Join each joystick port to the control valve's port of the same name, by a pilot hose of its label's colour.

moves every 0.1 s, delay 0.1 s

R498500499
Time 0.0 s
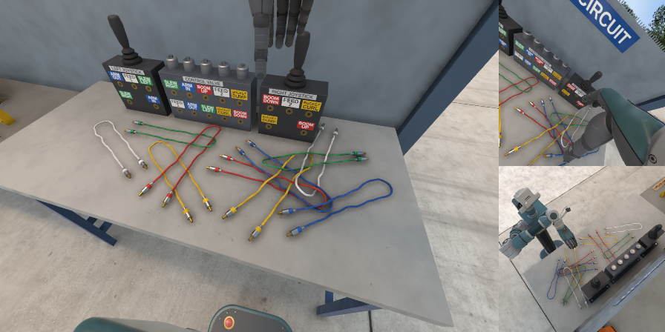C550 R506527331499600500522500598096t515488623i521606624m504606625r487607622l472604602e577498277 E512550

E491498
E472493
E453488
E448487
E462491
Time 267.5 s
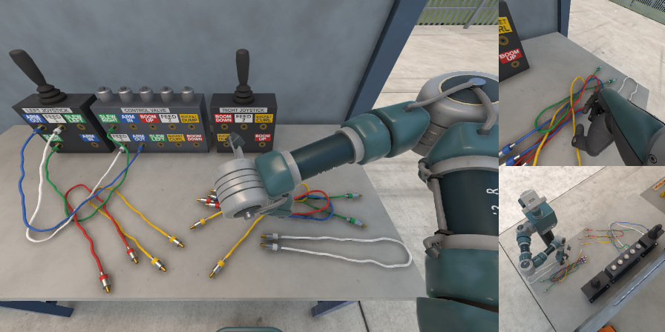C547 R507604319476593528593514533012t517528607i517566608m506543574r490540566l479539560e571537309 E500547

R483466529506468506500e532481478
R482466531505466507500e538500479
R483466530505468507500
R484469527504473506500
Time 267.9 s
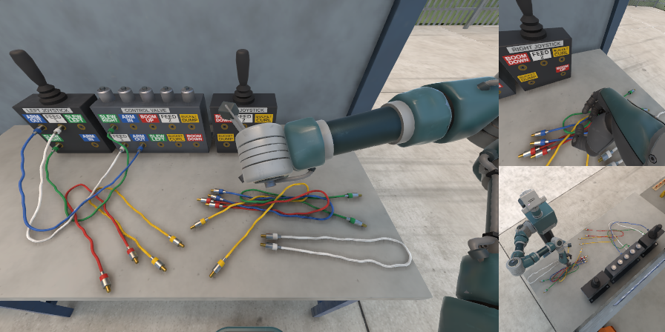C547 R500590332457588519567517572012t517528607i517566608m506543574r490540566l479539560e581528301 E500547

R486475521503483504500
R490483514501492502500
R494492506501497501500
hold
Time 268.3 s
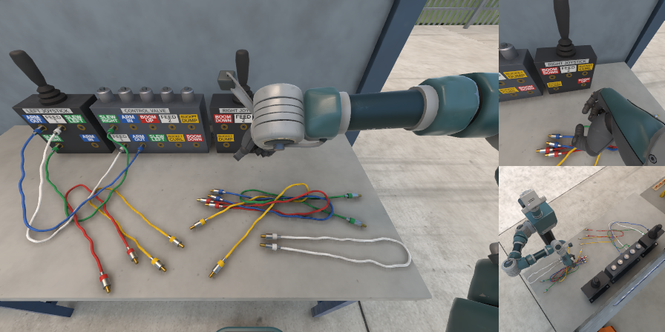C547 R495581340450586512549517585012t517528607i517566608m506543574r490540566l479539560e587528297 E500547

hold
hold
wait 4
R499501499
hold
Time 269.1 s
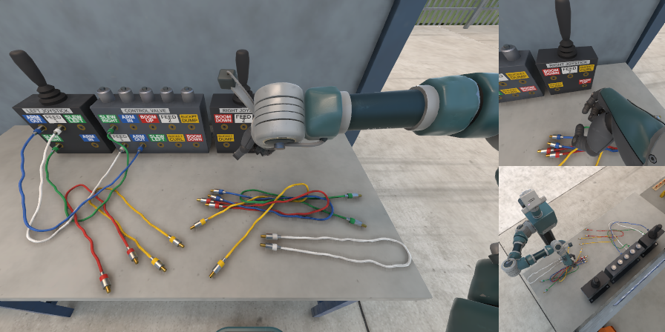C547 R495581340449585512549517586012t517528607i517566608m506543574r490540566l479539560e588528297 E500547

hold
hold
R499499498 B500497500
B500490500
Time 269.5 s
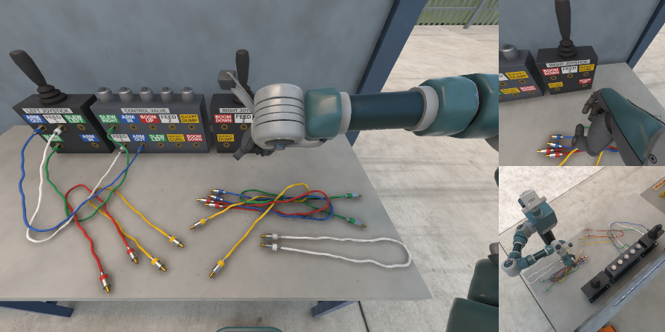C547 R495581340449585512549517586012t517528607i517566608m506543574r490540566l479539560e588528297 E500547

R500499499 B499479500
B499468500
B499458500
B499452499
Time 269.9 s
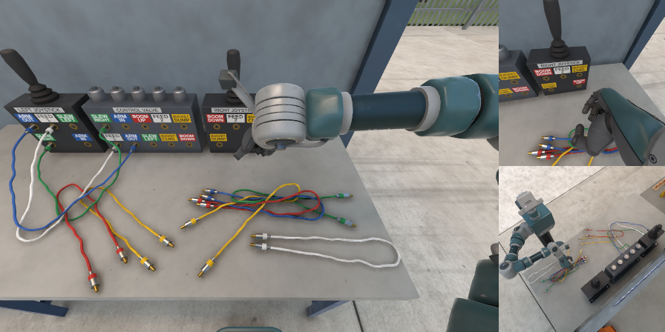C547 R495581340449585512549517586012t517528607i517566608m506543574r490540566l479539560e587528297 E500547

B499449499
B499450500
B499453500
B499459500
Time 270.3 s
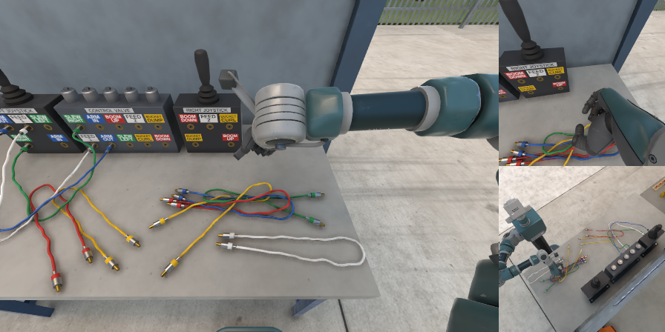C547 R495581340449585512549517586012t517528607i517566608m506543574r490540566l479539560e585528297 E500547

B499467500
B499476500
B500487500
hold
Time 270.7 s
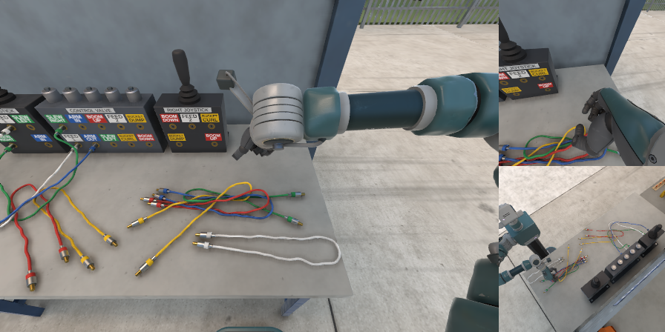C547 R494581340449585512549517586012t517528607i517566608m506543574r490540566l479539560e586528298 E500547

hold
hold
hold
hold
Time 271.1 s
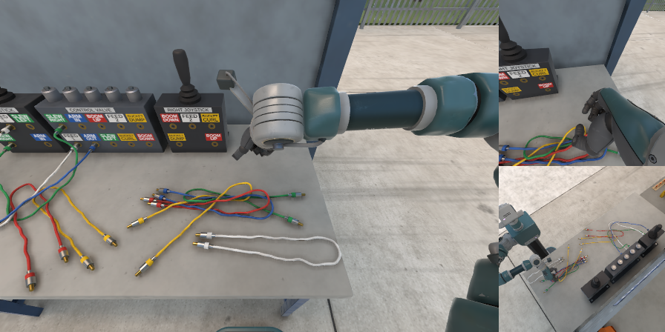C547 R495581339449585512549517586012t517528607i517566608m506543574r490540566l479539560e588528298 E500547

hold
hold
hold
R495502496
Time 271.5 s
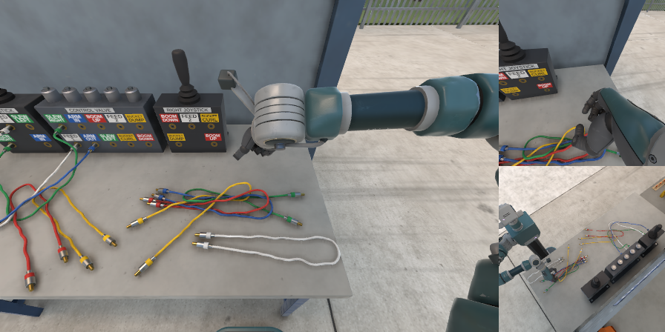C547 R495581340449585512549517586012t517528607i517566608m506543574r490540566l479539560e588528297 E500547

R491504492500499500500
R484508486501493499500
R478511482501487499500
R472515478502479499500
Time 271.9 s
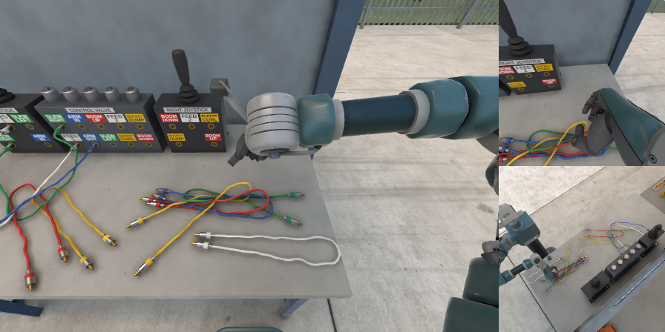C547 R490583336449586509543516589012t517528607i517566608m506543574r490540566l479539560e586529299 E500547

R468517475503472499500
R466519472503468499500
R465520472503465499500e492511508
R464520472504464500500
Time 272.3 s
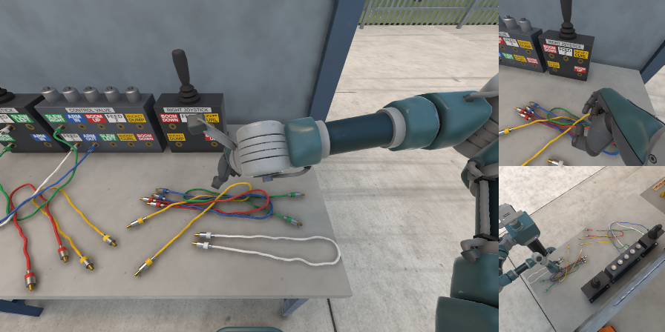C547 R477591325451587492505512599012t517528607i517566608m506543574r490540566l479539560e582533303 E500547

R464520472504464500500
R464522471504465501500
R463522471504465501500
R462524469503466502500e469507514
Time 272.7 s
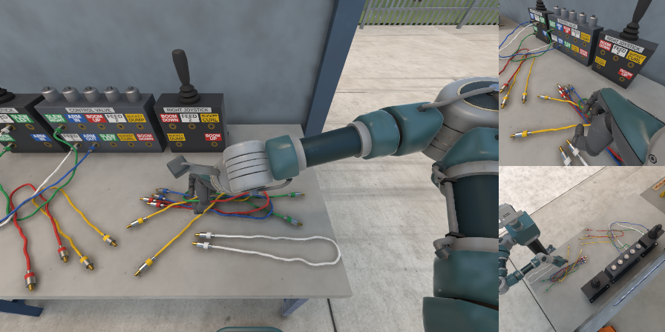C547 R463600312460588473455506589012t517528607i517566608m506543574r490540566l479539560e576538307 E500547

R461525468503468502500e462504514
R463526469502475502500e462512514
R468525472501483501500
R478520479501491501500
